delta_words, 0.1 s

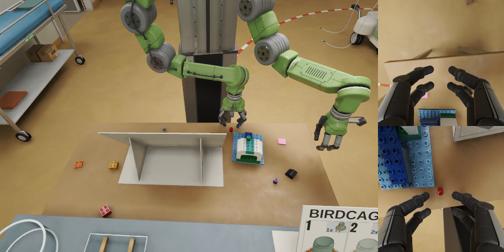R 145 760 724, 0 100 0, -98 0 21, 43, tips 19 -30 146, 18 30 146, -18 29 147, -18 -29 146. L 464 708 542, 0 100 0, -18 0 -98, 28, tips 19 22 146, 18 -22 146, -18 -22 146, -18 21 146. Base. Camera 802, -5 73 68, 100 7 0

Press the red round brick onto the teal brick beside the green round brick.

R right 1 down 17 near 1 tipaway 0 close 9t500505500i500496500m500495500r500505500 L right 0 tipaway 0 open 1t500500500i500500500m500500500r500500500 B500500500
